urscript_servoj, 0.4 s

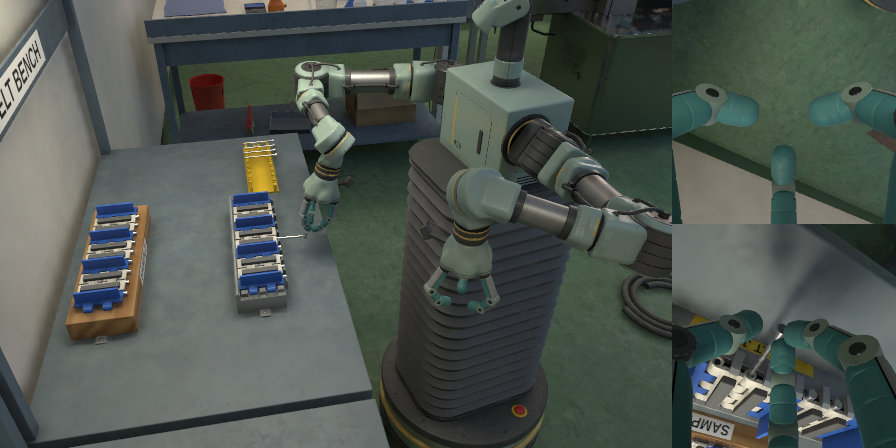R joints 92 24 -99 113 -138 102 159, 487 -72 70, 26 -4 -97, 18 98 0, 12, tips 0 -25 147, 7 4 147, -7 3 147. L joints 123 79 -108 119 -121 124 -129, 359 419 192, 0 0 -100, -58 -81 -1, 36, tips 0 26 132, 23 -13 132, -22 -13 132. Torso joints 364. Base. Camera 847 1094 942, -28 -77 -58, -94 35 -1
servoj([1.6134, 0.4191, -1.7216, 1.9694, -2.4042, 1.7750, 2.7775]) # right
rq_move(234) # right
set_thumb([0.000, -0.025, 0.147]) # right
set_index([0.007, 0.004, 0.147]) # right
set_middle([-0.007, 0.003, 0.147]) # right
servoj([2.1545, 1.3772, -1.8814, 2.0746, -2.1157, 2.1720, -2.2532]) # left
rq_move(191) # left
set_thumb([0.000, 0.026, 0.132]) # left
set_index([0.023, -0.013, 0.132]) # left
set_middle([-0.022, -0.013, 0.132]) # left
set_torso([0.364])
set_base([0.000, 0.000, 0.0000])

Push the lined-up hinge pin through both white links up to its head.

servoj([1.5783, 0.4069, -1.7822, 2.0590, -2.5585, 1.7823, 2.8986]) # right
rq_move(235) # right
servoj([2.1537, 1.3755, -1.8815, 2.0741, -2.1155, 2.1713, -2.2523]) # left
set_thumb([0.000, 0.027, 0.132]) # left
set_middle([-0.022, -0.013, 0.133]) # left
set_base([0.000, 0.000, -0.0001])
